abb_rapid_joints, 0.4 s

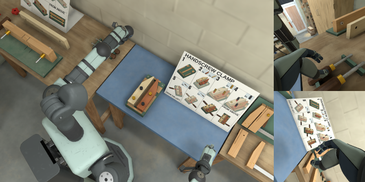R joints 116 96 61 118 27 9 -110, 501 -383 998, 47 -10 -88, 79 50 36, 29, tips 12 19 104, 20 60 105, 5 61 105, -8 34 55. L joints 99 11 -30 46 -25 -92 -154, 469 456 914, -15 48 -87, 96 28 -1, 34, tips 13 -16 105, 20 -62 106, 5 -63 106, -8 -33 55. Torso joints 748. Base. Camera 96 -344 2215, 25 32 -91, 80 -61 0
T_ROB_R: MoveAbsJ [116.0,95.8,60.9,117.7,27.0,8.7,-110.4], vmax, fine, tool0;
T_ROB_R: g_MoveTo 29.3;
T_ROB_R: Set_thumb [12.4,18.5,104.2];
T_ROB_R: Set_index [20.2,60.3,105.0];
T_ROB_R: Set_middle [4.8,60.5,105.3];
T_ROB_R: Set_ring [-8.4,34.1,55.5];
T_ROB_L: MoveAbsJ [99.0,10.7,-30.5,45.6,-24.8,-92.2,-154.0], vmax, fine, tool0;
T_ROB_L: g_MoveTo 33.5;
T_ROB_L: Set_thumb [12.8,-16.4,104.5];
T_ROB_L: Set_index [20.1,-62.4,105.7];
T_ROB_L: Set_middle [4.9,-62.6,105.8];
T_ROB_L: Set_ring [-8.2,-33.4,55.0];
Set_torso [748.3];
Set_base [0.0,0.0,0.0];

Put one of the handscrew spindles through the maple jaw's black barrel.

T_ROB_R: g_MoveTo 29.5;
T_ROB_R: Set_thumb [12.6,18.7,104.3];
T_ROB_R: Set_index [20.2,59.7,105.0];
T_ROB_R: Set_middle [4.8,60.6,105.2];
T_ROB_R: Set_ring [-8.4,34.1,55.6];
T_ROB_L: MoveAbsJ [93.2,12.5,-26.0,38.5,-21.5,-93.9,-153.1], vmax, fine, tool0;
T_ROB_L: g_MoveTo 33.6;
T_ROB_L: Set_thumb [13.0,-16.6,104.5];
T_ROB_L: Set_index [20.0,-61.9,105.7];
T_ROB_L: Set_middle [4.9,-62.2,105.7];
T_ROB_L: Set_ring [-8.2,-33.9,54.3];
